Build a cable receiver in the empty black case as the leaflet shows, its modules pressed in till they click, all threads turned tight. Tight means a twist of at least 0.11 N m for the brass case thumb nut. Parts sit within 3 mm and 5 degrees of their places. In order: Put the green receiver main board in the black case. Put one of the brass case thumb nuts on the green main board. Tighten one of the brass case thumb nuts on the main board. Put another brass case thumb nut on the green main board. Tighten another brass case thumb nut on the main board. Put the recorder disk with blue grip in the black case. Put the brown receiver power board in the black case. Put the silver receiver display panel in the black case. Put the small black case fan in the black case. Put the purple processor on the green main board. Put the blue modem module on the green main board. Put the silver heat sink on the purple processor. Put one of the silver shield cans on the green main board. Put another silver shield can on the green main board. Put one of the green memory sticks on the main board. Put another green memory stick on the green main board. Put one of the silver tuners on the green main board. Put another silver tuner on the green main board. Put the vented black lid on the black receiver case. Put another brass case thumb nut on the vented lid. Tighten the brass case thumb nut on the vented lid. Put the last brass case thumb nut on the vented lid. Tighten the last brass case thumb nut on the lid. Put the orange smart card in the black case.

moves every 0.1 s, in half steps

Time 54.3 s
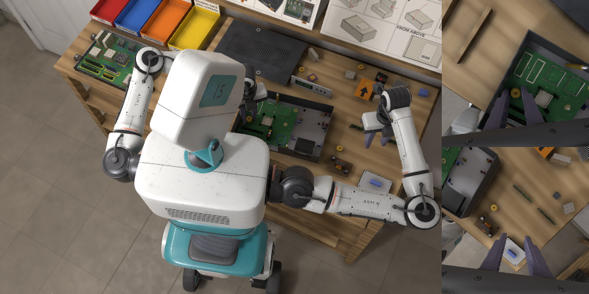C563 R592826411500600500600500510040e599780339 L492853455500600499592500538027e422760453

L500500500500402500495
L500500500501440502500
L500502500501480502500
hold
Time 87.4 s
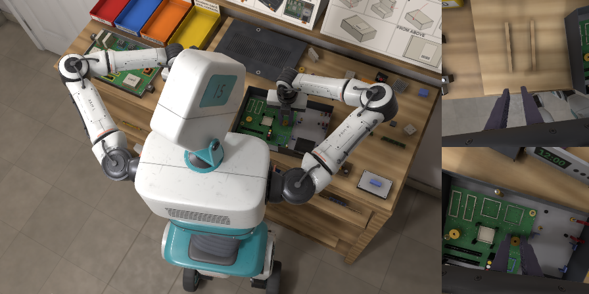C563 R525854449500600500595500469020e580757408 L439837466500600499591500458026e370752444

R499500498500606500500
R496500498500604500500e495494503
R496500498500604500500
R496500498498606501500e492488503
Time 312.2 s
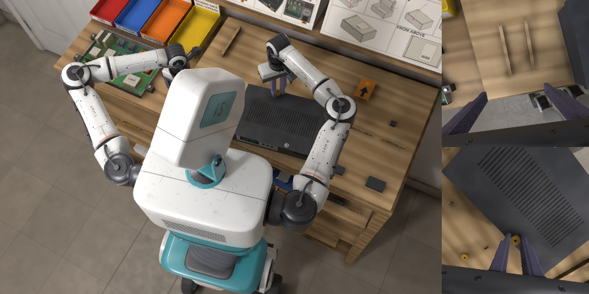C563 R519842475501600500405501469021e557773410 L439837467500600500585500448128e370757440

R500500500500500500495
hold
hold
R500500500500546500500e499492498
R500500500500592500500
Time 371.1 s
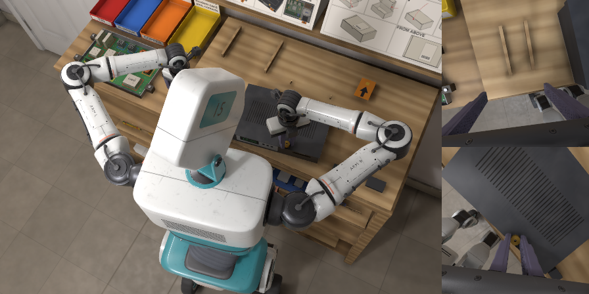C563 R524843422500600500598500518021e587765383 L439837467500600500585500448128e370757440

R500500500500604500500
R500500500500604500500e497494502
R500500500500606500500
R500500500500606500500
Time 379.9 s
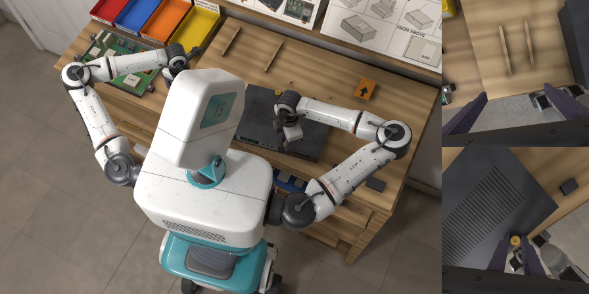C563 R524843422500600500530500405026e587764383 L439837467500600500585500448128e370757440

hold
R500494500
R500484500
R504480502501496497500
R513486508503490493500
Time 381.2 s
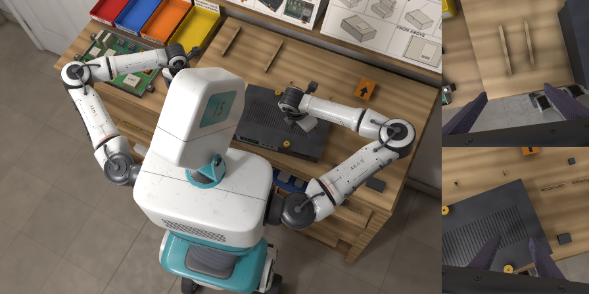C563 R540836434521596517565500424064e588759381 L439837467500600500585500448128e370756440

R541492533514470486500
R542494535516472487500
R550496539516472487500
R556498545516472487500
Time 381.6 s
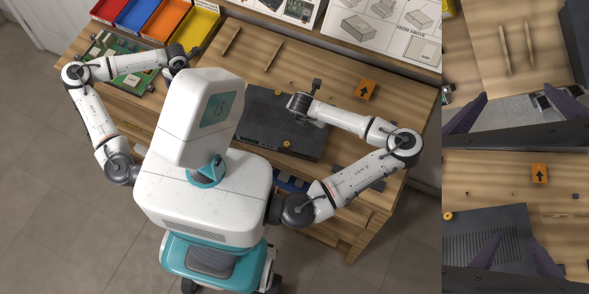C563 R550835442525591533580500441064e592760374 L439837467500600500585500448128e370756440

R566506550513476491500
R574514554511484495500e516512463
R580520555507492496500
R581524557
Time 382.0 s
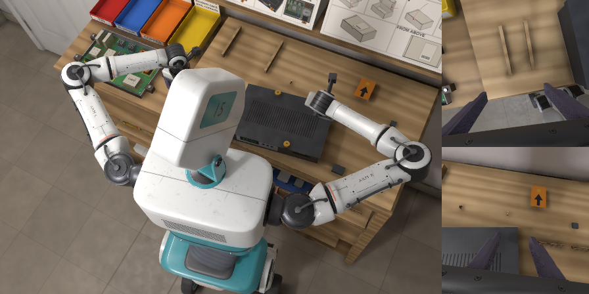C563 R566838454524587543588499452064e596763367 L439837467500600500585500448128e370757440

R581530554
R581530554501500502500
R578528554
R577528552e493512522
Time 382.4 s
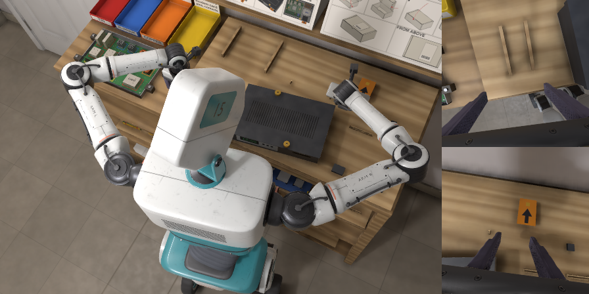C563 R585844466524587544588500452064e595767369 L439837467500600501585500448128e370757440

R566524545e491506523
R546516534
R525510520
hold
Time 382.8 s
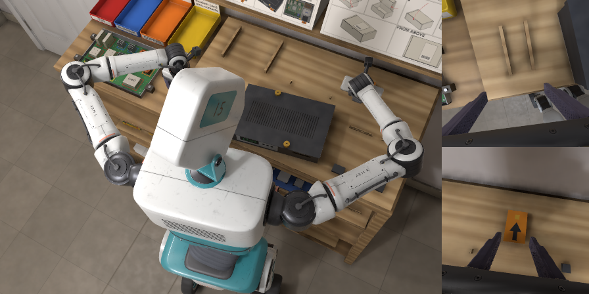C563 R596848473524587544588500452064e594769373 L439837467500600500585500448128e370756440

R501500502
hold
hold
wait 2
R497500499
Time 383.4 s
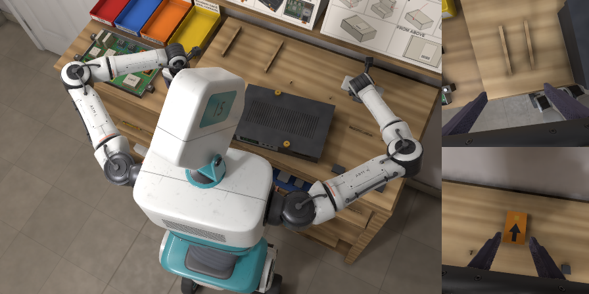C563 R596848473524587544588500452064e594769373 L439837467500600500585500448128e370756440

hold
hold
hold
R501510504
R502520511
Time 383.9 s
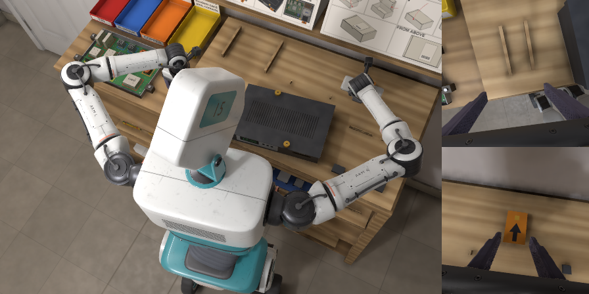C563 R596849474524587544588500452064e593769373 L439837467500600500585500448128e370756440

R505524511
R504520507
R502512503
hold
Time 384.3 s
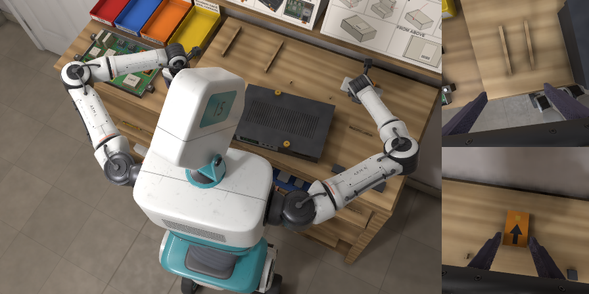C563 R597853475524587544588500452064e592771376 L439837467500600500585500448128e370756440

hold
R498500501500500500497
hold
R500500500
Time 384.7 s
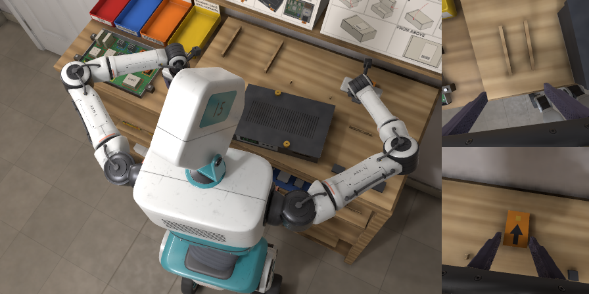C563 R596853476524587544588500452061e592771376 L439837467500600500585500448128e370756440

hold
R502500499500500500497
hold
R500500500500500500497
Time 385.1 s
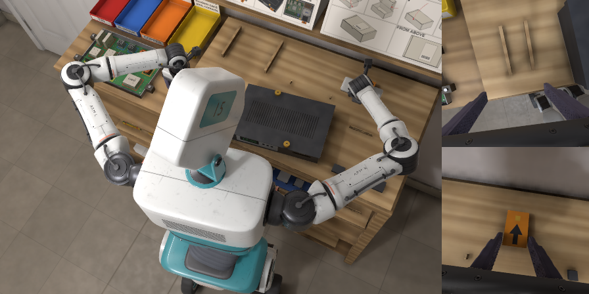C563 R597853476524587544588500452055e592771376 L439837467500600500585500448128e370756440

hold
R500500500500500500497
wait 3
R497498499
R489488495
R478476488
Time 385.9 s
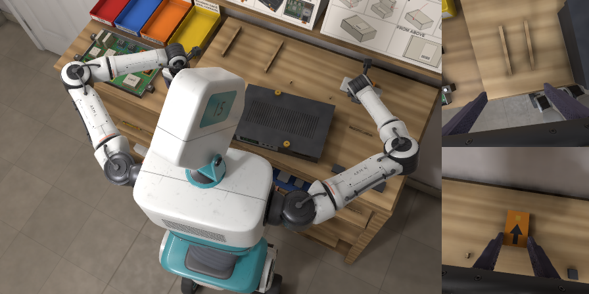C563 R596852475524587544588500452054e593770375 L439837467500600500585500448128e370756440

R456468474
R436466461
R424466454
R421464454e505478485
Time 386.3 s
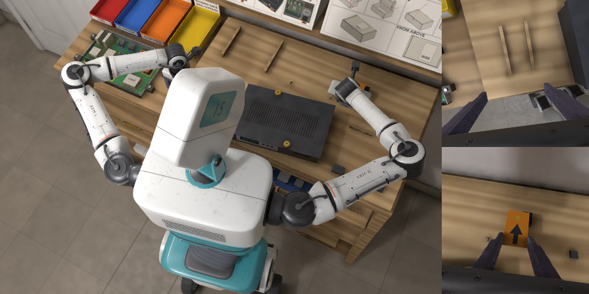C563 R583845467524586544588500452054e595767371 L439837467500600500585500448128e370756440

R421464454e500474493
R421466454
R420472452498498501500
R419478453498496501500
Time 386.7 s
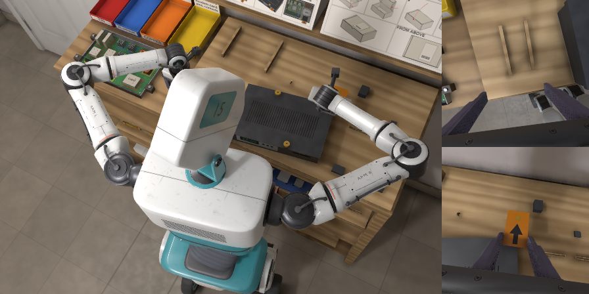C563 R565837457524586544588500453054e595763369 L439837467500600500585500448128e370757440

R416488452498492501500
R413496452498488501500
R413500452500482500500
R413502452500476500500e490490518
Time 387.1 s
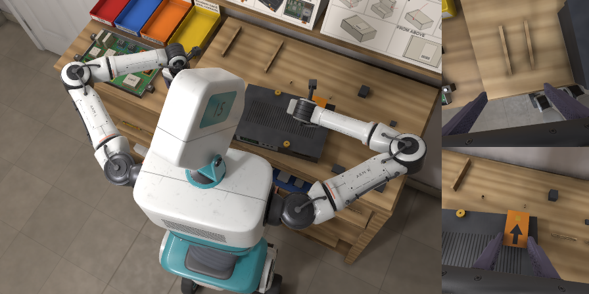C563 R546836446520586547592500461054e593762373 L439837467500600500585500448128e370757440

R416502452498474501500
R421500456497476499500
R439502466498482501500
R459502477498488501500
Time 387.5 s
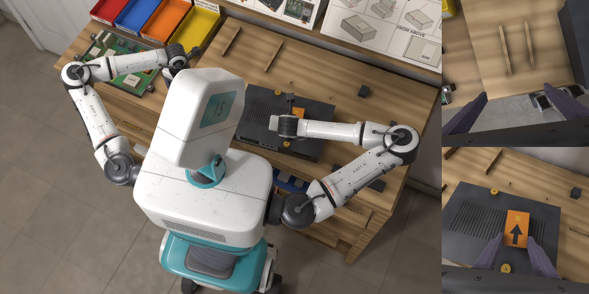C563 R529836437512586549597500477054e590760378 L439837467500600500585500448128e370756440

R481500489
R493500497500498500500
hold
hold
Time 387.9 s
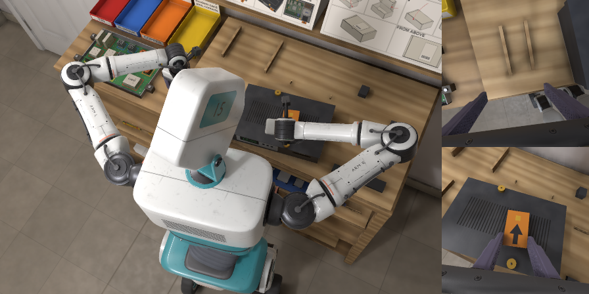C563 R526836435510587549598500480054e589760379 L439837467500600500585500448128e370756440

hold
hold
R503498501
hold
R501500502
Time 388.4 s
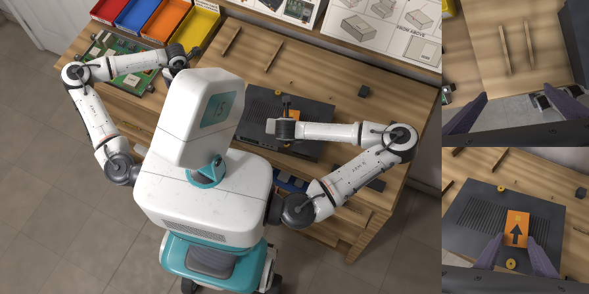C563 R527836435510587549598500480054e589760379 L439837467500600500585500448128e370756440

hold
hold
hold
B496500497
B484500488
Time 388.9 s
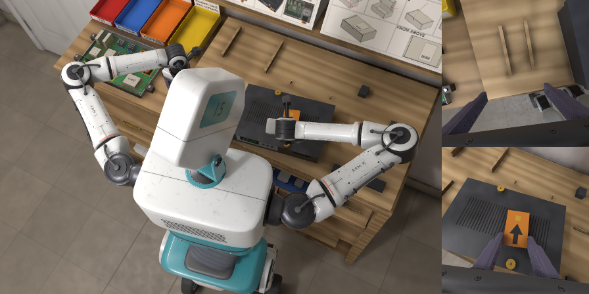C563 R527836435510587549598500480054e589760378 L440838467500600500585500447128e371756440

B468501477
R500496493 B455501468
B449501463
B451502464
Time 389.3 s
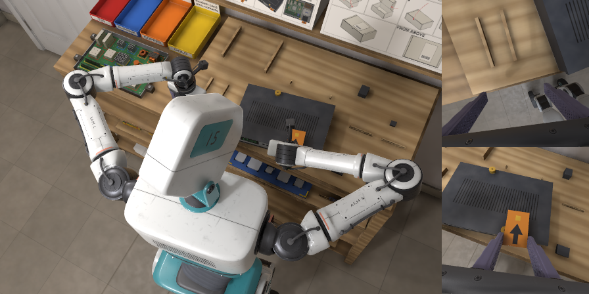C563 R529836411515587548596500471054e586760349 L445837451500600500580500440128e374757431

L501500502 B460502470
B475501481
L500502503 B491500493
hold
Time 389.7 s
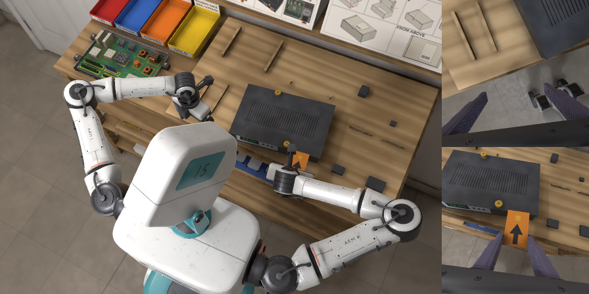C563 R529835394518586547594500465054e582760329 L448837440500600501576501435128e375756425

hold
R499500501
hold
hold
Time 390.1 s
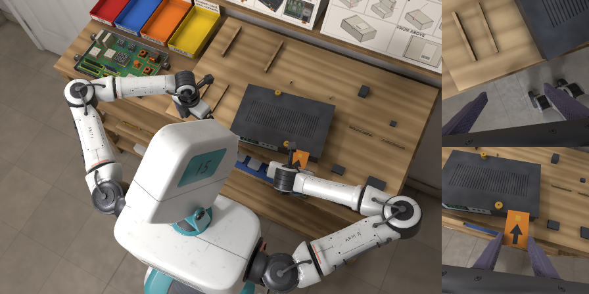C563 R529836396518587547594500465054e582760331 L448837441500600501576500435128e375756425

R500504500
R500516500
R500530500
R500544500
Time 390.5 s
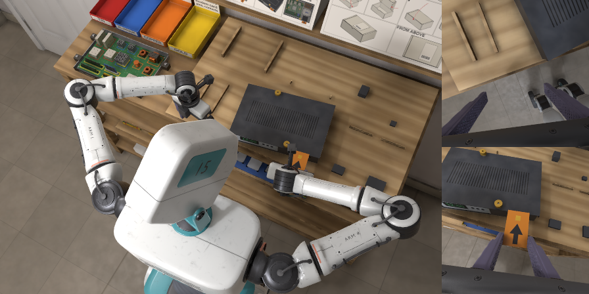C563 R529839396518587547594500465054e582763331 L448837441500600500576500435128e375756425

R500552500
R501544507
R504530513
R506514516e497502506
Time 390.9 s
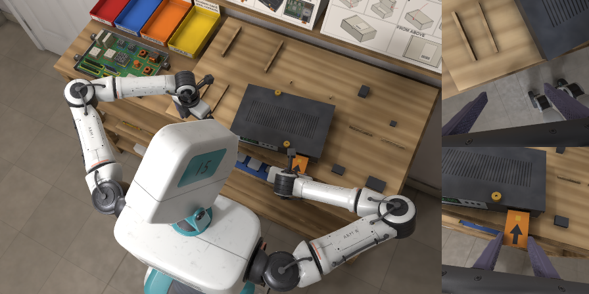C563 R530849397518587547594500465054e582768334 L448837441500600500576500435128e375756425

R508504517e497492506
R506498516e497496503
R504500513e498498504
R502500509e499502501
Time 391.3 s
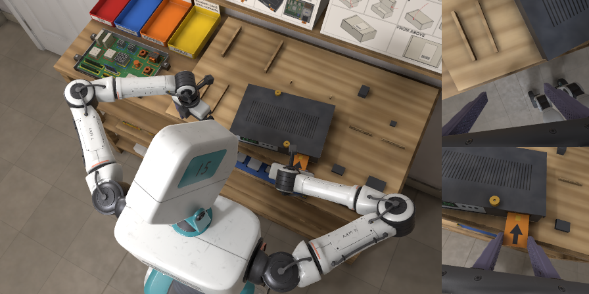C563 R531849401518587547594500465054e581768335 L448837441500600500576500435128e375757425

hold
hold
hold
R505500512
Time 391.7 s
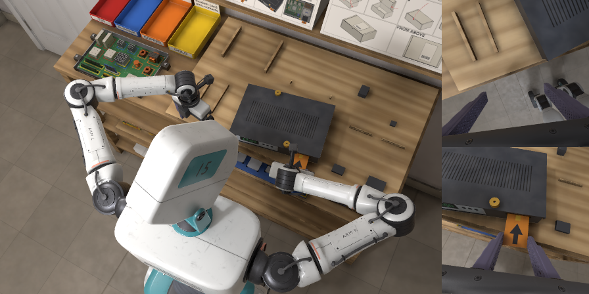C563 R531849401518587547594500465054e581768334 L448837441500600500576500435128e375757425

R510500526
R513500535
R514500536
R510500529
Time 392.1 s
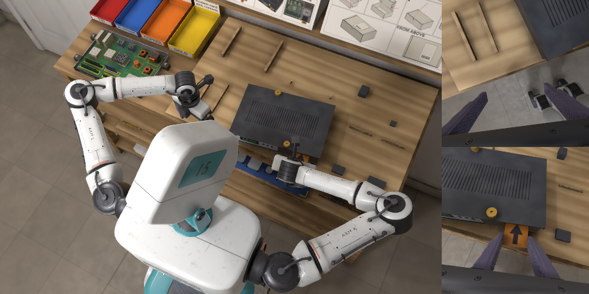C563 R534849408518587547594500465054e581768336 L448837441500600500576500435128e375757425

R508500520
R506500516
R505500512
hold
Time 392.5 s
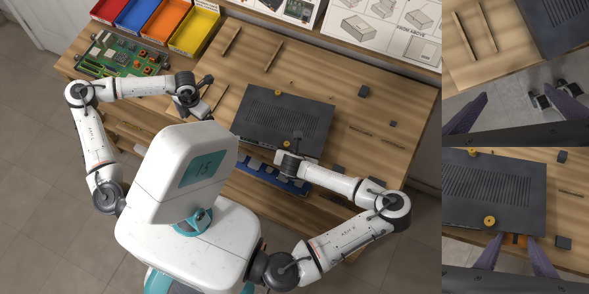C563 R535849412518587547594500465054e580768337 L448837441500600500576500435128e375757425

hold
hold
R500500500500502500511
hold
R501500501500500500500
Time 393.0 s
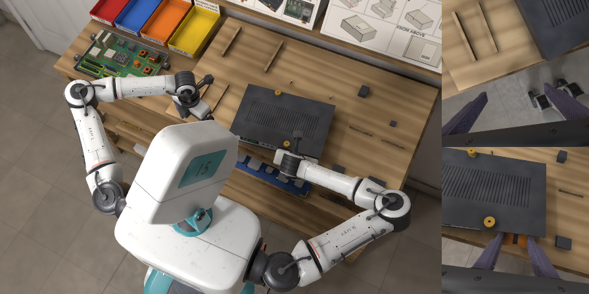C563 R535849412518587547593500464054e580768337 L448837441500600500576500435128e375757425

hold
hold
hold
R497494494
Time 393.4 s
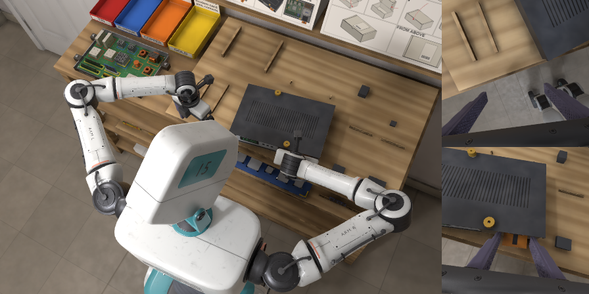C563 R535849412518587547594500465065e580768337 L448837441500600500576500435128e375757425

R494486487
R491478478e502482493
R491474473
R498474477499500501500
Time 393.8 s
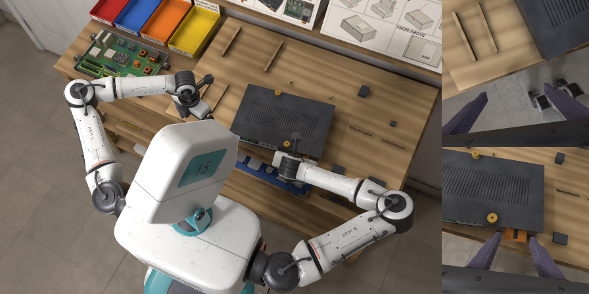C563 R534845408518586547594500465065e581765335 L448837441500600500576500435128e375757425

R512478489496500501500
R537478499490500504500
R564482499484500506500
R581484500480500508500
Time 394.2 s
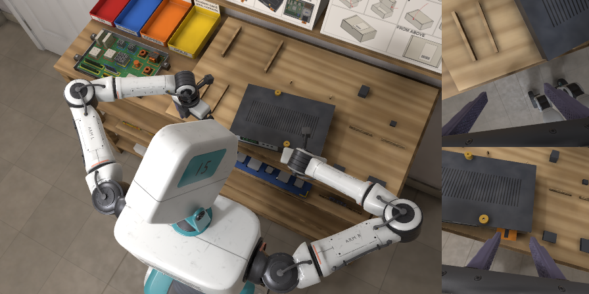C563 R542840406515590540594500465065e584762328 L448837441500600500576500435128e375757425

R588484498480500508500
R587484497480500508500
R585484496480500508500
R571486498481500506500
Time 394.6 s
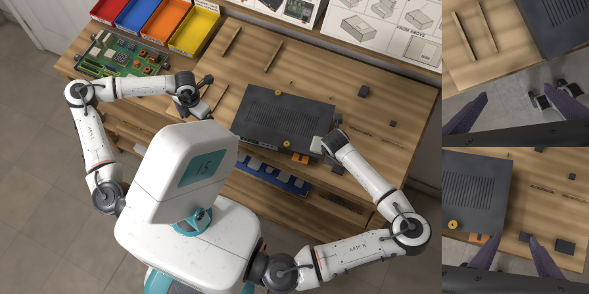C563 R561836406509596526594501465065e586762321 L448837441500600500576500435128e375757425

R551490500487500504500e497490503
R528494501493500501500
hold
R503500500
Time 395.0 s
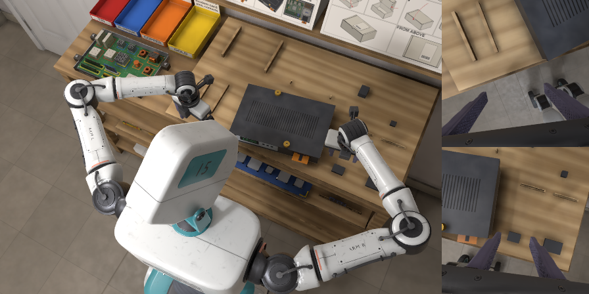C563 R568835406507598519594500465065e585760321 L448837441500600500576500435128e375757425

hold
hold
hold
hold
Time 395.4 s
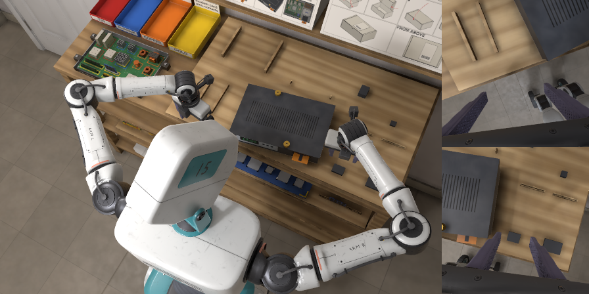C563 R568835406507598519594500465065e585760321 L448837441500600500576500435128e375757425

hold
hold
hold
hold
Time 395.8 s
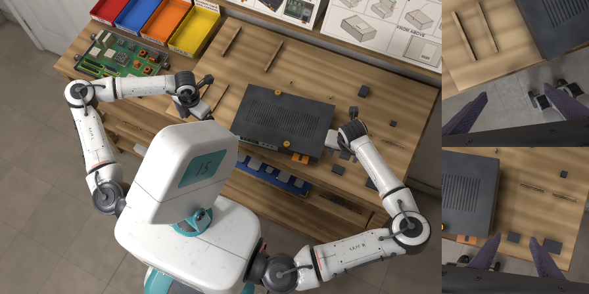C563 R568835406507598519594500465065e585760321 L448837441500600500576500435128e375757425

done
